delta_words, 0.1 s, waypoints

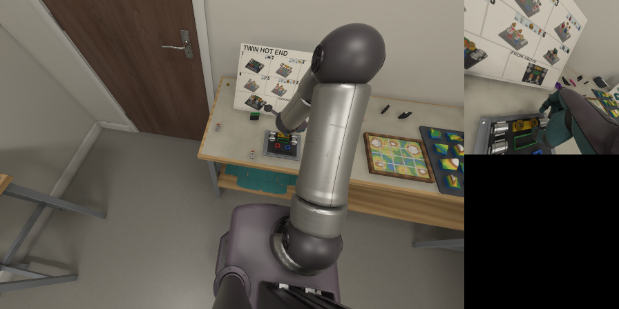R 263 731 506, 4 100 4, 70 -5 71, 18, tips 15 23 124, 15 70 125, 7 43 74, -10 40 66, -22 39 59. Base. Camera 790, 0 88 47, 100 0 0

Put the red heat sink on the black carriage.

R right 24 up 20 away 1 cw 1 open 1t500500500i500500500m500500500r500500500l500500500 B500500500
